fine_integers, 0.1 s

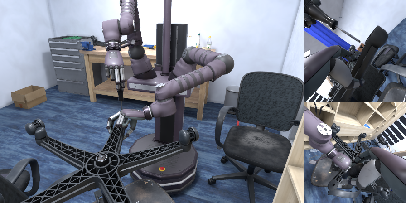R 645 -11 1078, -2 -2 -100, 85 53 -2, 27, tips 18 19 140, 23 61 141, 6 62 141, -9 37 57, -23 36 52. L 723 2 884, 46 -44 -77, -18 80 -57, 44, tips 16 -9 140, 24 -67 142, 5 -70 141, -9 -36 58, -23 -36 52. Camera 1365 404 1370, -86 -32 -41, -34 94 0
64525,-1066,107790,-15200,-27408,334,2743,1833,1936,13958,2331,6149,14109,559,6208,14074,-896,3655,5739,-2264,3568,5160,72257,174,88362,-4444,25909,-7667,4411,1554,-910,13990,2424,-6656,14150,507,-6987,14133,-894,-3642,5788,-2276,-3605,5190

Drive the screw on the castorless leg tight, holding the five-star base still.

64626,-1113,108297,-7478,-30536,71,1213,1763,4442,13264,2158,4778,13585,571,5058,13569,-894,3651,5746,-2263,3572,5154,72303,192,88367,-4461,25918,-7636,2922,1629,-4101,13290,2244,-5229,13734,464,-5361,13593,-893,-3651,5790,-2277,-3612,5193
